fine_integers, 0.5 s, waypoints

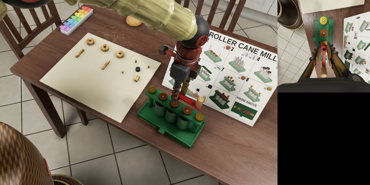R 700 -1 202, 0 0 -100, 87 49 0, 24. Camera 356 -373 898, 26 51 -82, 90 -44 1
69952,-133,20248,15781,27148,-11,2408

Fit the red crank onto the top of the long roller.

69952,-134,18648,15518,27300,-57,1691
